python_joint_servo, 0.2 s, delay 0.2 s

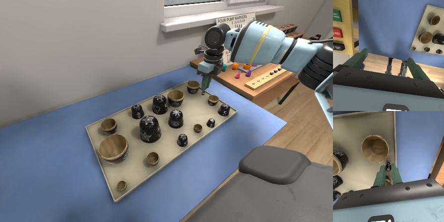R joints 135 65 -93 83 92 -92 7, 576 -476 53, 0 0 -100, 19 -98 0, 17. L joints 165 44 -81 103 -56 115 -112, 445 221 325, 0 0 -100, 0 -100 0, 110. Torso joints 178. Base. Head -34 45. Camera 254 -45 399, 59 -39 -71, -56 -83 0
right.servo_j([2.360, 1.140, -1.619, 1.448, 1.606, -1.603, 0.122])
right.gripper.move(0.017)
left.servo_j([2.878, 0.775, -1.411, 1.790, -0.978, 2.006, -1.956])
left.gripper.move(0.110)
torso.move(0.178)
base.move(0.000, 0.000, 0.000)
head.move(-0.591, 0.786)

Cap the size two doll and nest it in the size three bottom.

right.servo_j([2.355, 1.149, -1.616, 1.464, 1.603, -1.588, 0.129])
right.gripper.move(0.008)
